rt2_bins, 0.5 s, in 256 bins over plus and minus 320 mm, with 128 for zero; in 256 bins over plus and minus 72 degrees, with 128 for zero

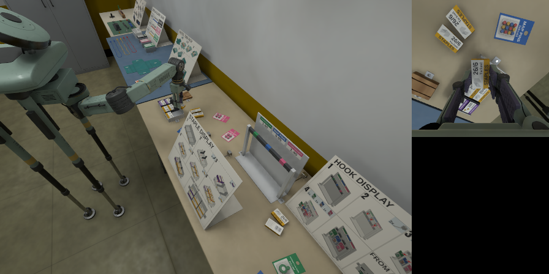R 752 63 101, -5 -4 -100, -55 -83 6, 35. Base. Camera 798 -942 847, 8 68 -73, 99 -13 -2

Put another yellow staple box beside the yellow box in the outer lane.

0 116 127 123 119 132 71 255 128 128 128
